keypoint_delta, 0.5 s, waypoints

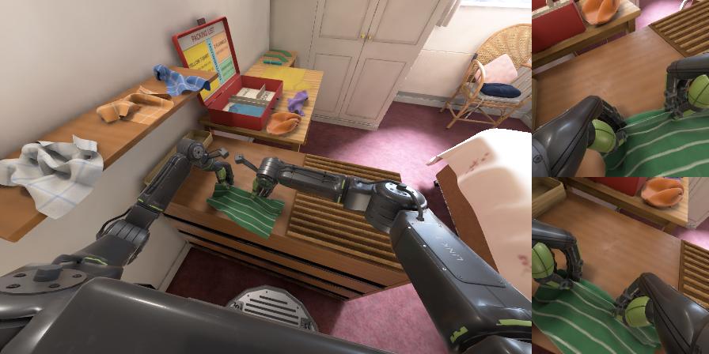R -46 578 394, -39 90 -20, 29 33 90, 0, tips 14 38 125, 20 51 126, 4 51 126, -12 47 122, -27 49 109. L -149 575 432, 20 90 -39, -29 -33 -90, 0, tips 15 -42 123, 21 -55 125, 4 -55 125, -12 -76 121, -28 -53 110. Base. Head 12 50. Camera 1313, 0 77 64, 100 0 0

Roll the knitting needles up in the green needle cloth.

R508507526490481467490488464t502523491i499487495m500495497r500500500l500500500 L508507525489481468488488465t500497499i500503499m500500500r500500500l500499500 B500500500 E499500
